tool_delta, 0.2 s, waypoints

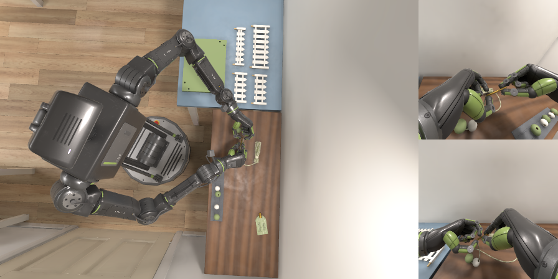R 148 1128 98, 32 62 71, 95 -26 -20, 0, tips 15 38 124, 16 53 126, 6 44 68, -10 41 61, -21 40 55. L 161 1163 125, -4 48 -87, -97 18 14, 4, tips 18 -33 106, 18 -61 108, 6 -43 74, -10 -40 65, -21 -39 59. Base. Camera 1263, 0 99 11, 100 0 0

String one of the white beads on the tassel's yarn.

R500500500t501506498i501495499m500500501r500500500l500500501 L500500500500500500496t500496500i501505500m500500501r500500501l501500501 B500500500
